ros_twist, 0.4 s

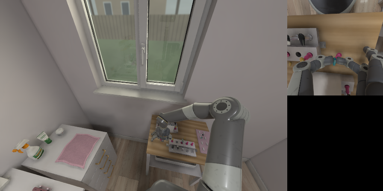R 499 180 38, 1 -10 -99, -11 99 -10, 5, tips 0 -16 158, 30 94 176, 0 12 159, -30 101 174. Base. Camera 21 187 891, 74 28 -62, 35 -94 0

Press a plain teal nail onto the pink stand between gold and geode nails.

twist: {linear: {x: -0.001, y: 0.011, z: 0.001}, angular: {x: 0.00, y: 0.00, z: 0.00}}
gripper: {position: 0.000}
thumb: {thumb_x: 0.000, thumb_y: -0.007, thumb_z: 0.005}
index: {index_x: 0.000, index_y: 0.023, index_z: -0.013}
middle: {middle_x: 0.000, middle_y: 0.008, middle_z: 0.004}
ring: {ring_x: 0.000, ring_y: 0.016, ring_z: -0.011}
cmd_vel: {linear: {x: 0.000, y: 0.000}, angular: {z: 0.000}}
